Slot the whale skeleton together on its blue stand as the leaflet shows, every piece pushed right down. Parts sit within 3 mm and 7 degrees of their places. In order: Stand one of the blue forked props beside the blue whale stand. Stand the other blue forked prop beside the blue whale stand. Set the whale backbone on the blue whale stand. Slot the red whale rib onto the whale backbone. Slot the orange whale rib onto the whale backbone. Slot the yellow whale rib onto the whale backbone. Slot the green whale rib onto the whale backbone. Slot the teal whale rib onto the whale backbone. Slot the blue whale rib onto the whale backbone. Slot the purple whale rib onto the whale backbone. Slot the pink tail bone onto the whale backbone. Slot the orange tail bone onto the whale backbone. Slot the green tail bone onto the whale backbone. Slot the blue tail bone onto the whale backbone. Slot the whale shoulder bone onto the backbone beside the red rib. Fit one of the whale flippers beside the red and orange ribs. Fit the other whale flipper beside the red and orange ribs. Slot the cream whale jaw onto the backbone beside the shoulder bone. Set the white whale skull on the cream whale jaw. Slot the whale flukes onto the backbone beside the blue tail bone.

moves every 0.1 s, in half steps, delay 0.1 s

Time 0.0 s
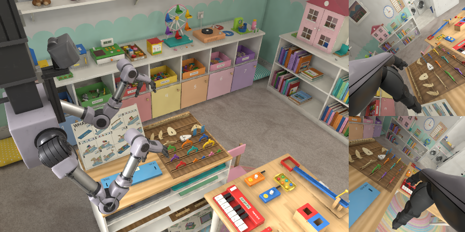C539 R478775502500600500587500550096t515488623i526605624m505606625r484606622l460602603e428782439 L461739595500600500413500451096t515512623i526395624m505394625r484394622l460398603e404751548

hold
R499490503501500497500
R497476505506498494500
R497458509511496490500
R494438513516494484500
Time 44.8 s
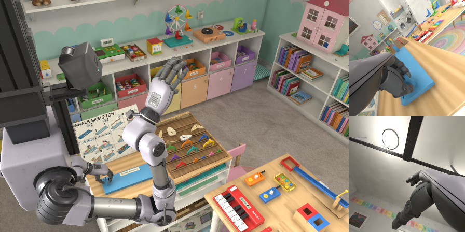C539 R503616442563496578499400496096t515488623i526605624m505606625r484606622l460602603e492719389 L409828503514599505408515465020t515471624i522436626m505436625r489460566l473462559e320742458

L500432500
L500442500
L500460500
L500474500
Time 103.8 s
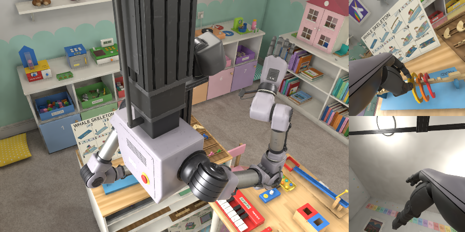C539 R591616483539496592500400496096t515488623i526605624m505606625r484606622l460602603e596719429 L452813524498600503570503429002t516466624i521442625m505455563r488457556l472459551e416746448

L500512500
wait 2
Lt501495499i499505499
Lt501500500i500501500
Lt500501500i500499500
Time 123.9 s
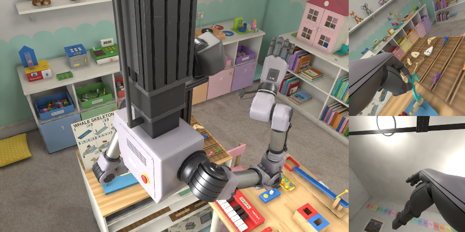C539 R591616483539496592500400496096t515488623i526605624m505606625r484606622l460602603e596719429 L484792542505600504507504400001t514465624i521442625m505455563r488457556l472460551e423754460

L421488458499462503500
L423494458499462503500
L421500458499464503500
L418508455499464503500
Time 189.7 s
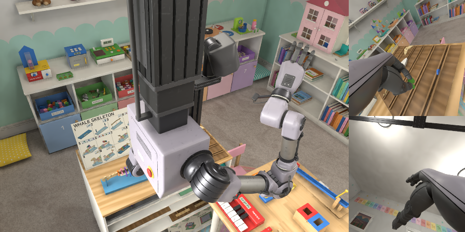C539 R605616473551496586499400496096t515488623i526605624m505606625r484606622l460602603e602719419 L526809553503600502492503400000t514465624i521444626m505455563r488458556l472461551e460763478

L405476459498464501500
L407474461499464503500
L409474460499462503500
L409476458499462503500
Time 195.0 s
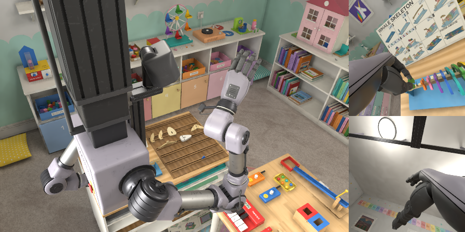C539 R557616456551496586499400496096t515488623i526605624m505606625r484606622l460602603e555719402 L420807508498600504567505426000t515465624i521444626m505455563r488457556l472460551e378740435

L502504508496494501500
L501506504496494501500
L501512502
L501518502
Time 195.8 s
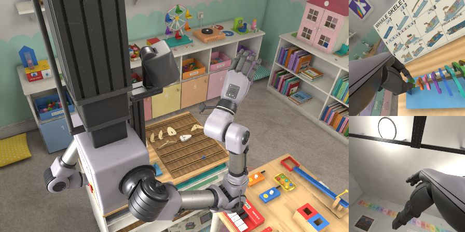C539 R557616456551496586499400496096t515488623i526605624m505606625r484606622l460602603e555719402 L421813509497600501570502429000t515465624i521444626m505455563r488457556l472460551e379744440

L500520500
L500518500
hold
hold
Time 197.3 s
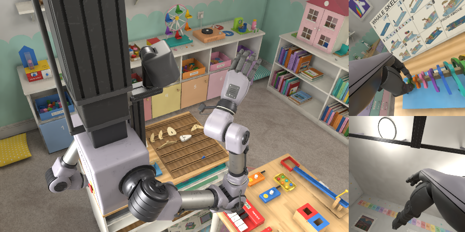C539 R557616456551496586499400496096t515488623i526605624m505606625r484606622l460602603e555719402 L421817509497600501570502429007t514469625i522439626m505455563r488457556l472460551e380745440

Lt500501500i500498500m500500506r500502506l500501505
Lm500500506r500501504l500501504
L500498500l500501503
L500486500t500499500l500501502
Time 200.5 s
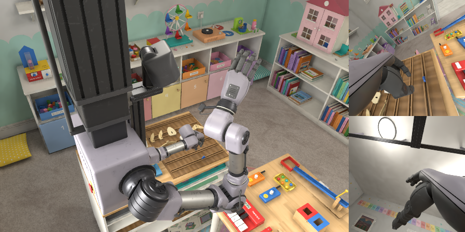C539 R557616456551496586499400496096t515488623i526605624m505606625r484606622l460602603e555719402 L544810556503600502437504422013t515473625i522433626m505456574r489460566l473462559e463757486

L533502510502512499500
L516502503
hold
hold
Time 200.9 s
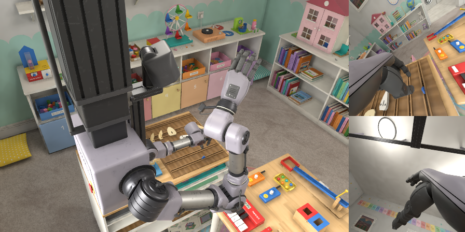C539 R557616456551496586499400496096t515488623i526605624m505606625r484606622l460602603e555719402 L552810558503600503430504429013t515473625i522433626m505456574r489460566l473462559e470752491

hold
hold
L500502500
R500510500e500510500 L500512500e498510501
R500528500e500528500 L500526500e498528501
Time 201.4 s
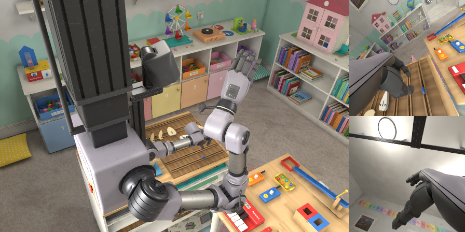C539 R557616456551496586499400496096t515488623i526605624m505606625r484606622l460602603e555719402 L552810558504600503430505429013t515473625i522433626m505456574r489460566l473462559e470752491

R500542500e500542500 L498542501e498542501
R500546500e497546499 L498548501e499544503
R500546500e497546499 L500546500e501540502
R500538500e501538502 L500536500e500540500
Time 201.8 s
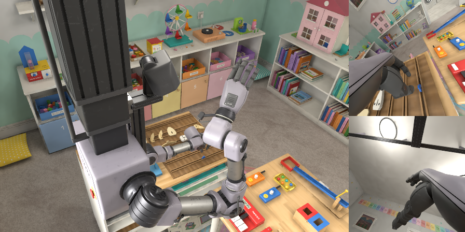C539 R557625456551496586499400496096t515488623i526605624m505606625r484606622l460602603e554727402 L552819559504600503430505429013t515473625i522433626m505456574r489460566l473462559e470760491

R500522500e503522503 L500522500e498532501
R500506500
hold
hold
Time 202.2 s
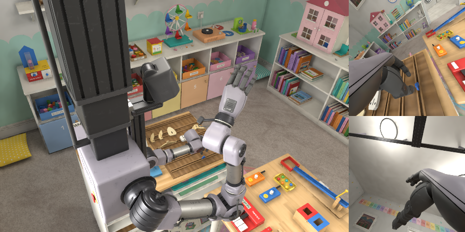C539 R557629456551496586499400496096t515488623i526605624m505606625r484606622l460602603e555732403 L552823559504600503430505429013t515473625i522433626m505456574r489460566l473462559e470766491

hold
hold
L501506502498502501500
L501512504
L499514504
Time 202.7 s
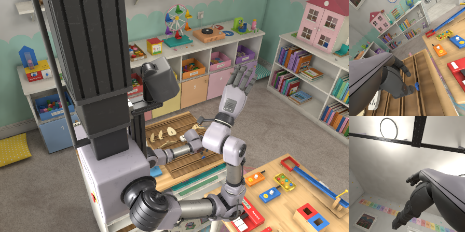C539 R557629456551496586499400496096t515488623i526605624m505606625r484606622l460602603e555733402 L552824559504600502429504429013t515473625i522433626m505456574r489460566l473462559e470765491

L500514500
L500510500
hold
hold
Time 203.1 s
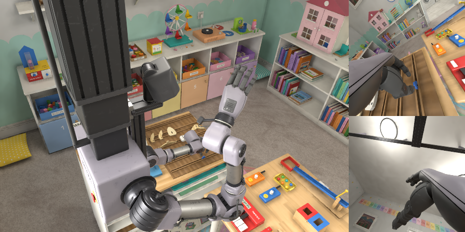C539 R557629456551496586499400496096t515488623i526605624m505606625r484606622l460602603e555733402 L552827559503600502429504429013t515473625i522433626m505456574r489460566l473462559e471765492

hold
L497510499
L497518497
L497524497
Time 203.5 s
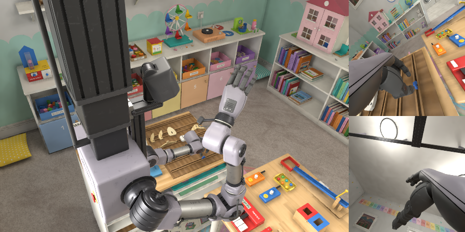C539 R557629456551496586499400496096t515488623i526605624m505606625r484606622l460602603e555733402 L552828559504600502429504429013t515473625i522433626m505456574r489460566l473462559e471765492

L500524500
L501522502
L500518500
hold
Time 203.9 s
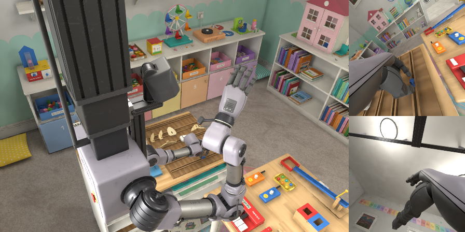C539 R557629456551496586499400496096t515488623i526605624m505606625r484606622l460602603e555733402 L552833559503600502429504429013t515473625i522433626m505456574r489460566l473462559e472764492

hold
hold
L500502500
hold
hold
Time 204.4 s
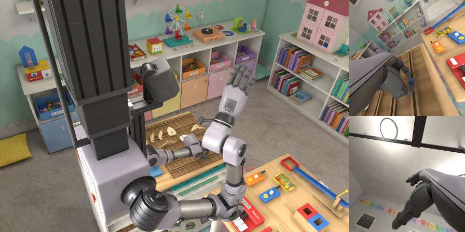C539 R557629456551496586499400496096t515488623i526605624m505606625r484606622l460602603e555733402 L552833559504600502429504429013t515473625i522433626m505456574r489460566l473462559e472764493

Lt500498500i500503500
Lt500494500i499506500
hold
Lt500495500i499506500
Lt500495500i499506500
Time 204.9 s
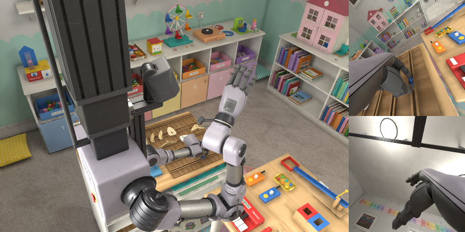C539 R557629456551496586499400496096t515488623i526605624m505606625r484606622l460602603e555733402 L552834559504600502429504429006t515469625i522438626m505456574r489460566l473462559e472764493

Lt500495500i499506500
Lt500495500i499507500
Lt501496499i500506498
Lt501492497i499509496m500500498r500500498l500500498
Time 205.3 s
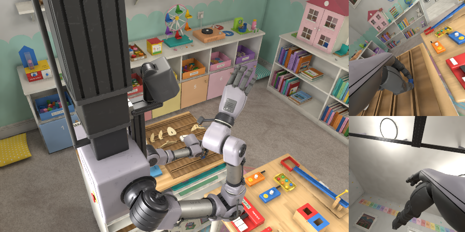C539 R557629456551496586499400496096t515488623i526605624m505606625r484606622l460602603e555733402 L552833559504600502429504429001t515466625i521443627m505456574r489460566l473462559e472764493

Lt502487495i499512494m500500497r500500497
L500498500m500500497l500500497
L501486502t502486496i499513495m500500497r500500497
L500472500m500500497r500500497l500500498
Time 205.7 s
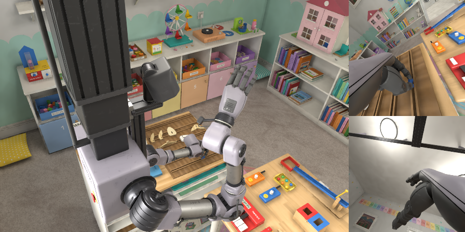C539 R557629456551496586499400496096t515488623i526605624m505606625r484606622l460602603e555733402 L552833559504600502429504429000t514464624i521444626m505456571r489460563l473462557e472764493

L496456499499498498500t503487496m500500497l500500498
L484448495499494498500i499514495m500500497r500500497l500500498
L453454484500486500500
L422466473498476501500m500500497r500499497l500499498
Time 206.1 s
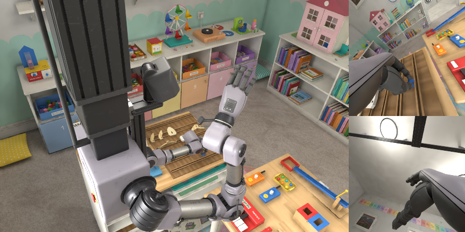C539 R557629456551496586499400496096t515488623i526605624m505606625r484606622l460602603e555733402 L550825558505600502431505428000t513464624i521444626m505456568r489460560l473462555e468767490

L405474466497470499500
L401474467499470498500t504488496m500500497r500499498l500499498
L405476468498470501500
L405476468498470501500
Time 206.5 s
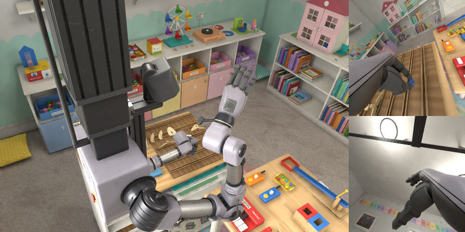C539 R557629456551496586499400496096t515488623i526605624m505606625r484606622l460602603e555732402 L531818552505600502447505416000t513464624i521444626m505456564r488459557l473461552e452775480

L403474466498470501500m500499499r500498499l500499499
L402476464497470499500
L402476464497470499500
L403476466498470501500
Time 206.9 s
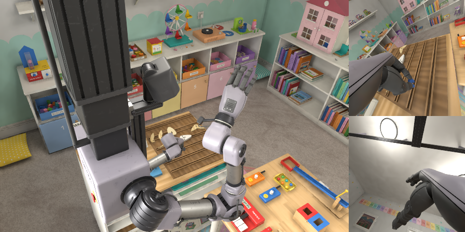C539 R557629456551496586499400496096t515488623i526605624m505606625r484606622l460602603e555732402 L511812545506600502467504406000t514464624i521444626m505455563r488457556l472460551e437779470

L405476468498470501500
L402476464498468501500
L400478465499468503500
L402480464499470503500
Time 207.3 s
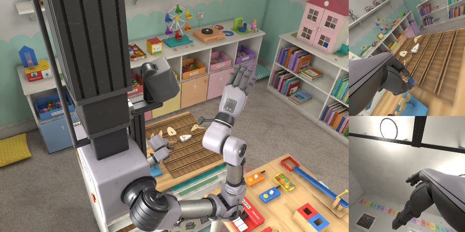C539 R557629456551496586499400496096t515488623i526605624m505606625r484606622l460602603e555732402 L489806537506600503489503401000t514464624i521444626m505455563r488457556l472460551e422778460

L405484466498470501500
L402486462498468501500
L400486463499468503500
L401488461499468503500
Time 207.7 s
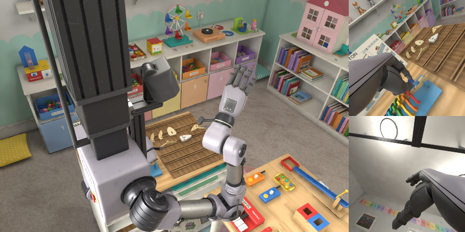C539 R557629456551496586499400496096t515488623i526605624m505606625r484606622l460602603e555733402 L468802530506600503512502401000t514464624i521444626m505455563r488457556l472460551e408775452

L403492460499468503500
L404494457499468503500t505487496l500499500
L405498459499468504500
L404504457499468504500
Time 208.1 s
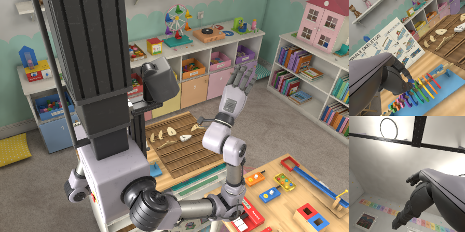C539 R557629456551496586499400496096t515488623i526605624m505606625r484606622l460602603e555733402 L446800521504600503536502407000t514464624i521444626m505455563r488457556l472460551e392766443

L406512455499468504500
L410516456499468504500
L419522459499472504500
L435524467501478502500
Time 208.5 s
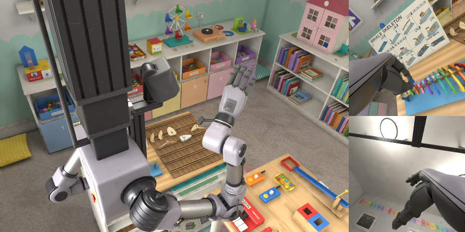C539 R557629456551496586499400496096t515488623i526605624m505606625r484606622l460602603e555733402 L425802511500600504557503418000t515464624i521444626m505455563r488457556l472459551e378753435

L460526479501486502500
L482526491499492503500
L495516497
L500506500
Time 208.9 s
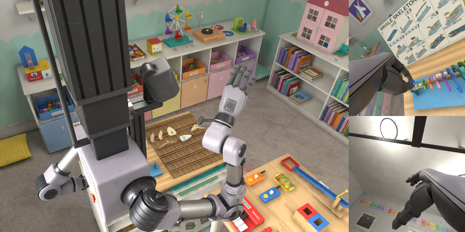C539 R557629456551496586499400496096t515488623i526605624m505606625r484606622l460602603e555733402 L416807506499600504567504426000t515465624i521444626m505455563r488457556l472459551e372747432

L500502500500500500500
hold
hold
L501502504498500501500
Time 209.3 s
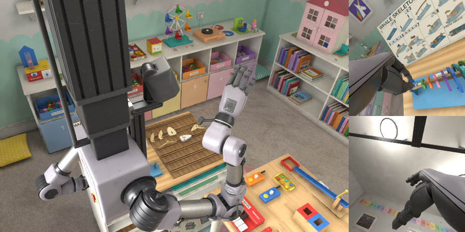C539 R557629456551496586499400496096t515488623i526605624m505606625r484606622l460602603e555733402 L415808506498600504567504426000t515465624i521444626m505455563r488457556l472459551e372747433

L502508508497498503500
L502514508t503487496i499514494
L501520502
L500524500
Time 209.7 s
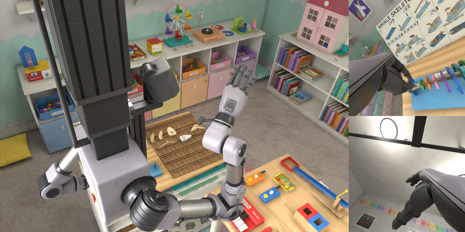C539 R557629456551496586499400496096t515488623i526605624m505606625r484606622l460602603e555733402 L416811507497600502568504426000t515465625i521444626m505455563r488457556l472459551e373749435

L500524500
L500522500
L500522500
L500520500
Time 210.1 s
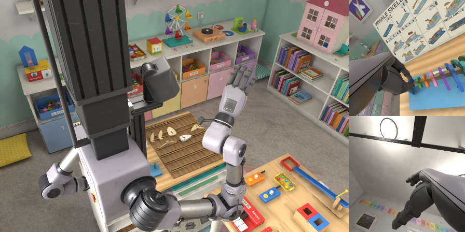C539 R557629456551496586499400496096t515488623i526605624m505606625r484606622l460602603e555733402 L416816507497600502568504426000t515465625i521444626m505455563r488457556l472459551e373750436

L500516500
L500510500
hold
hold
Lt501494498i499507497
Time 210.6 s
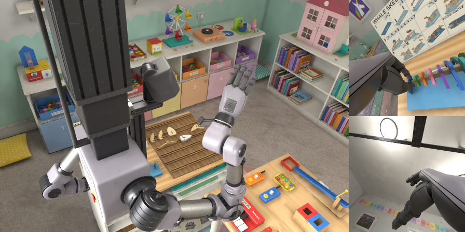C539 R557629456551496586499400496096t515488623i526605624m505606625r484606622l460602603e555733402 L416818507497600502568504426000t515465625i521444626m505455563r488457556l472459551e374751436

Lt501500500i500501500
Lt500501500i500499500
hold
Lt500501500i500499500
